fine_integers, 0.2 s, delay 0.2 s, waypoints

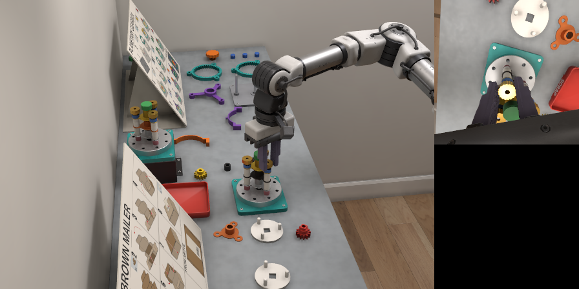R 657 -198 926, 0 0 -100, 89 46 0, 23. Base. Camera 900 930 1740, -9 -83 -55, -99 12 -3
65723,-19790,92580,-16270,-26857,-67,2344,0,0,0

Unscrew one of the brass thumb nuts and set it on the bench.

65493,-20104,92586,-4170,-31150,-56,3343,-4,-2,1
